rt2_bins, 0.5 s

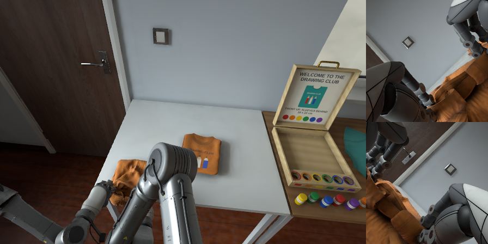R 559 12 44, 67 3 -74, 71 24 66, 0, tips 17 42 136, 26 56 136, 10 56 138, -11 51 132. L 552 158 45, 67 3 -75, -74 17 -65, 0, tips 17 -41 135, 26 -55 136, 6 -57 137, -12 -51 131. Base. Camera 178 -171 863, 71 8 -70, 14 -99 4

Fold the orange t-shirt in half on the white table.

0 129 129 118 127 129 128 255 128 128 128 128 128 128 128 128 128 128 128 128 130 128 118 129 127 128 255 128 128 128 128 128 128 128 128 128 128 128 128 128 128 128
